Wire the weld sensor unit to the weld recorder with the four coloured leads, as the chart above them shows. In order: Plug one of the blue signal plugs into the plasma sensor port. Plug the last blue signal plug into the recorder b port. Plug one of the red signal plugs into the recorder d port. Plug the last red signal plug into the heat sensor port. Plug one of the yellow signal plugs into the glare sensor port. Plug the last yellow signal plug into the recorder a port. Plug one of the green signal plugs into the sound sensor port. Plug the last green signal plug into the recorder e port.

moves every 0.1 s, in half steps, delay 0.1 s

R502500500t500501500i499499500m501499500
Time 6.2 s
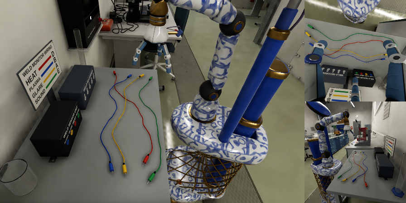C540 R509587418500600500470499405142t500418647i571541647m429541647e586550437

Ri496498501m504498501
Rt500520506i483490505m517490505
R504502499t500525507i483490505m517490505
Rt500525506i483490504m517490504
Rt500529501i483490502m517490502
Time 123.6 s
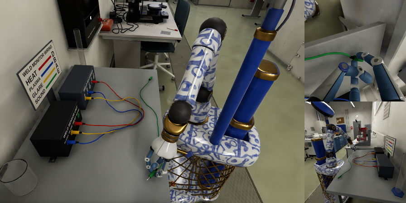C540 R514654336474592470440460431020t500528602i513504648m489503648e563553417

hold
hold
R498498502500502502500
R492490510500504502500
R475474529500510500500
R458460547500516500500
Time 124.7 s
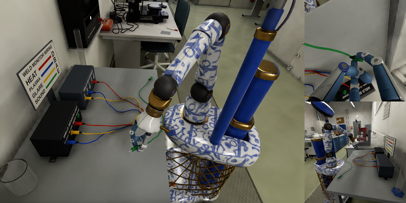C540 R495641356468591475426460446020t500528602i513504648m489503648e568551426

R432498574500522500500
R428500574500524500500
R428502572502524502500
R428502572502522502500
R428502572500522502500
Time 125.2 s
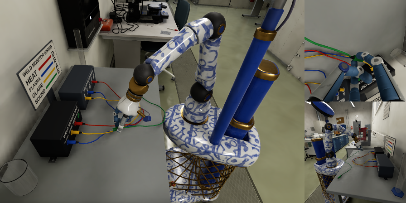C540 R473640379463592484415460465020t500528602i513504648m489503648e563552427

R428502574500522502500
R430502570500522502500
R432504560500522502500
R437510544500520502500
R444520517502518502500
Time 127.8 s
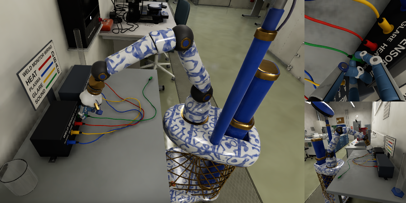C540 R434647397460592497408460494019t500528602i513499647m489498646e535563420

hold
hold
hold
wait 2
Rt500500498i507504500m493504500
hold
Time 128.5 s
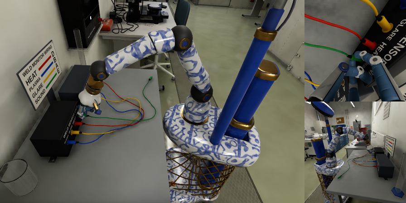C540 R433647397461592497408460494019t500528602i513498647m489497646e534563420

Rm493504500
Ri506506499m494505499
Rt500500501i504508500m494509501
Rt500500502i501508500m496509501
Rm498507502
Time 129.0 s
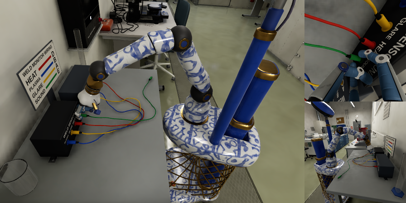C540 R432647397460592497409460494032t500528601i522507646m481506645e534563420

Ri498503500
Rm501502500
hold
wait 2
R516504499499502504500
R528508499500502508500
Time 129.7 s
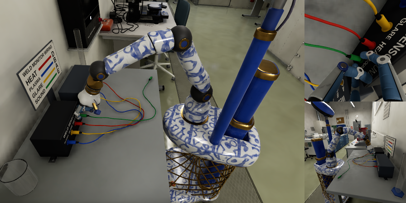C540 R432647397460592497409460494033t500528602i520511646m480511646e534563420

R534506498500502510500
R530508498500504508500
R520506498
R508502500500500502500
hold
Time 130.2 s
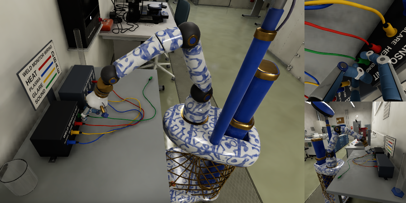C540 R439649397454589498411454497033t500528602i520511646m481511646e541559420

hold
Ri493496501m507496501
Ri491496500m508495500
Ri491495499m509495499
Ri489494496m511494496
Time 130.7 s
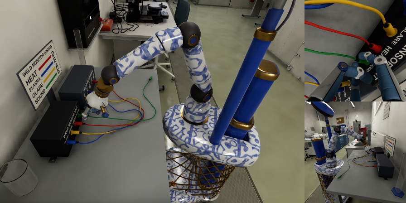C540 R439649397453588498412453497023t500528602i513508647m487508647e541559420

Ri488493495m511494496
Ri488494495m511494496
Ri488495494m512495495
Ri487496494m513496494
hold
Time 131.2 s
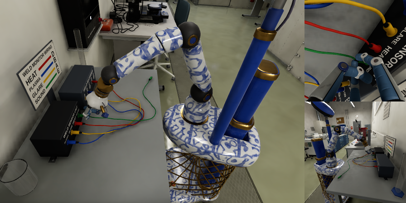C540 R438649397453588498412453497016t500528602i509503646m491503646e541559420

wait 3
R502498498
R496496499
R488496500
R480496500
R471498499
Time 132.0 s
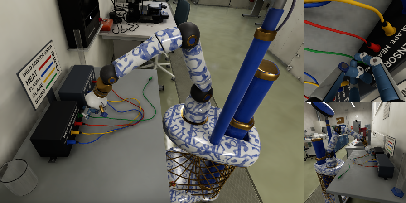C540 R437648397454589498411454497016t500528602i509498645m491498645e539560419

R465498498i488504496m512504496
R467500498i489509498m510509498
R471502499i487509498m512509498
R480502500t500500498
hold
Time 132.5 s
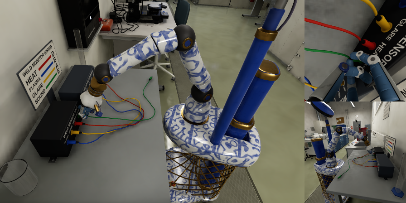C540 R433648397455589498411454497022t500528602i509489641m491489641e536562419

R484504499t500499498
R484504499
R486504499
R496504499
R508504500
R516504501
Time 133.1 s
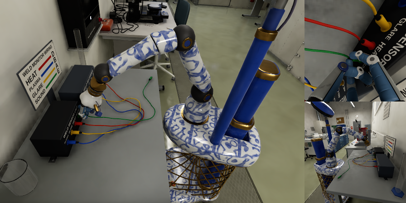C540 R433647397454589498411454497021t500527600i509489642m491490642e537561419

R518502501
R512502500t500501502i487505496
R506502501t500500499i486501494m513500494
Ri486498493m514498493
hold
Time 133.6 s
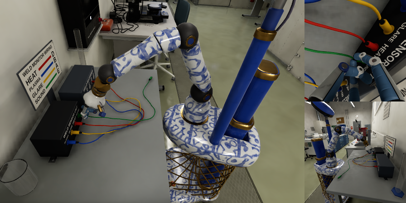C540 R436648397453588498412453497014t500527599i509499646m491499645e539560420

Ri506504500m494504500
Rt500500501i507504500m493504500
Ri507504500
Ri507505499m493504499
Rt500501502i507505500m492505500
Rt500501502i506507501m494507501
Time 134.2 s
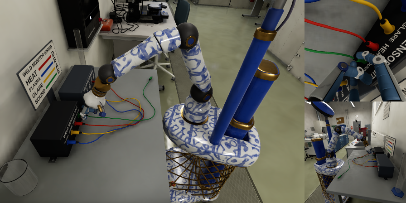C540 R436648397453588498412453497025t500527600i517504645m484503645e540560420

Ri503506502m497506502
Rt500500498
R504500499i499502501m501502501
Ri499501500
Ri499501500m501501500
hold
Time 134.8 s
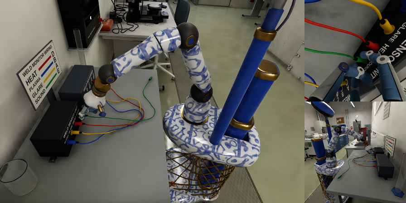C540 R436648397453588498412453497033t500528600i520511647m480511646e540560420

Rt500500501
Rt500500502
R506496499500504500500
R510488498500506500500t500500502
R520474500502514500500
R532464508502522500500
R542472527500530500500
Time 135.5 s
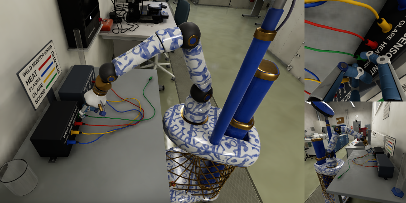C540 R439644397454589502411454504033t500528602i520511647m481511646e544558419

R547484546500534500500
R551494558500536498500
R552500561500538498500
R551502566502538498500
R551502568502538498500
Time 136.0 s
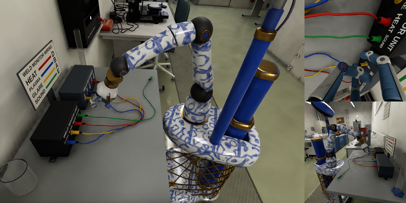C540 R452641412457589516417454533033t500528602i520511647m481511646e555554423

R551502568500538498500
R551502566500538498500
R549502566502538498500
R549502568502538498500
R549502568500538498500
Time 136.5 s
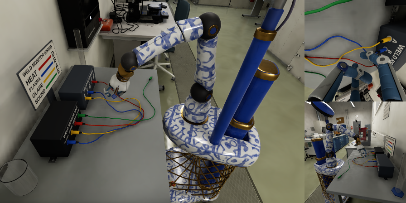C540 R464641430466590528432456558033t500528602i520511647m481511646e561552428

R549502568500538498500
R549502568500538498500
R549502566500538498500
R549502568500538500500
R549502568502536500500
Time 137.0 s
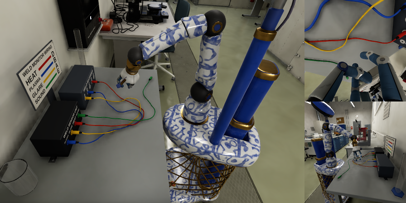C540 R478642451480590538460457581033t500528602i520511647m481511646e568551434

R547504566500538498500
R545510565500538498500
R542512563500538500500
R544510563500538500500
R545512565500538500500
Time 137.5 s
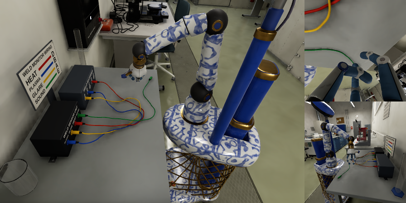C540 R491644470495591541491458590033t500528602i520511647m481511646e569551437

R544514563500536500500
R544512563500536498500
R545512565500538498500
R540512562500534500500
R536510552500530502500e451506491
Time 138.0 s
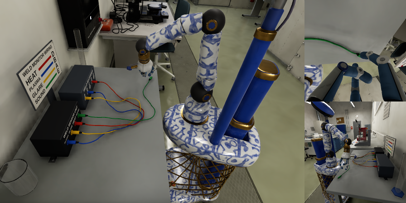C540 R503647488510591539523459588033t500528603i520511647m481511646e565551437

R527504534500520500500
R513502514500510500500
R507502505
R504500501
hold
